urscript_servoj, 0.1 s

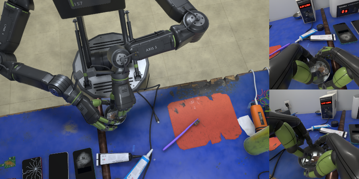R joints 53 36 -64 103 -135 36 -105, 534 17 32, 2 77 -64, 99 9 13, 72, tips 15 4 125, 20 84 126, 4 98 125, -12 90 121, -27 90 109. L joints 80 29 -81 106 44 -80 102, 536 26 58, 10 -36 -93, -96 -29 1, 11, tips 15 -28 124, 15 -66 126, 7 -43 74, -10 -41 66, -22 -39 60. Torso joints 255. Camera 845 92 938, -40 2 -92, 17 98 -5
servoj([0.9261, 0.6199, -1.1098, 1.7973, -2.3578, 0.6261, -1.8243]) # right
rq_move(65) # right
set_thumb([0.015, 0.004, 0.125]) # right
set_index([0.020, 0.084, 0.126]) # right
set_middle([0.004, 0.098, 0.125]) # right
set_ring([-0.012, 0.090, 0.121]) # right
set_little([-0.027, 0.090, 0.109]) # right
servoj([1.3900, 0.5076, -1.4055, 1.8586, 0.7745, -1.3984, 1.7759]) # left
rq_move(225) # left
set_thumb([0.015, -0.028, 0.124]) # left
set_index([0.015, -0.066, 0.126]) # left
set_middle([0.007, -0.043, 0.074]) # left
set_ring([-0.010, -0.041, 0.066]) # left
set_little([-0.022, -0.039, 0.060]) # left
set_torso([0.255])

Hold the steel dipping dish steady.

servoj([0.9273, 0.6201, -1.1098, 1.7972, -2.3565, 0.6265, -1.8248]) # right
rq_move(51) # right
set_thumb([0.015, 0.002, 0.125]) # right
set_index([0.020, 0.090, 0.126]) # right
set_middle([0.004, 0.101, 0.125]) # right
set_ring([-0.012, 0.093, 0.122]) # right
set_little([-0.027, 0.092, 0.108]) # right
servoj([1.4444, 0.5120, -1.3786, 1.8705, 0.8389, -1.4507, 1.7502]) # left
rq_move(184) # left
set_thumb([0.015, -0.014, 0.124]) # left
set_index([0.015, -0.079, 0.126]) # left
set_little([-0.021, -0.039, 0.059]) # left
